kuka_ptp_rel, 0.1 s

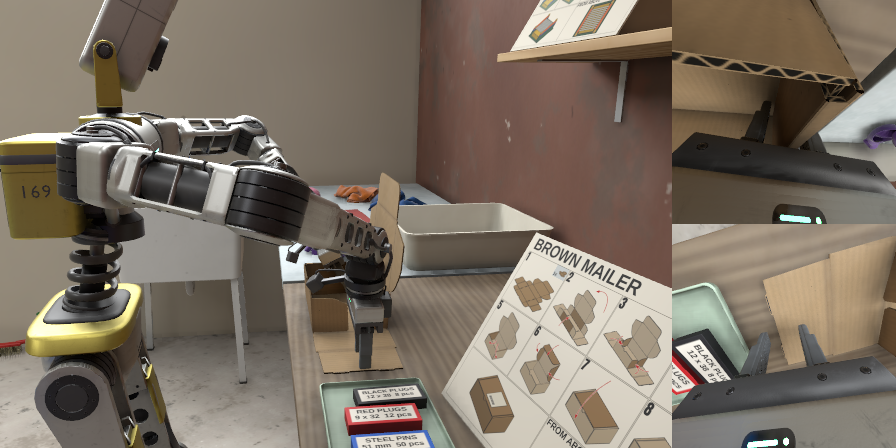R joints 85 43 -110 95 88 -62 58, 455 -184 33, 1 11 -99, 10 99 12, 40. L joints 91 38 -124 101 49 -54 78, 514 198 30, 48 7 -88, 10 99 13, 36. Torso joints 475. Base. Camera 227 -1050 484, 20 95 -23, 98 -20 0

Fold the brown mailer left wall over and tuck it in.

R: PTP_REL {A1 -0.25, A2 -0.13, A3 -0.10, A4 -0.15, A5 -0.21, A6 0.25, A7 0.06}
L: PTP_REL {A1 -1.83, A2 -0.45, A3 0.79, A4 0.69, A5 -4.31, A6 -3.60, A7 1.13}
SET_torso({t1 2.6})
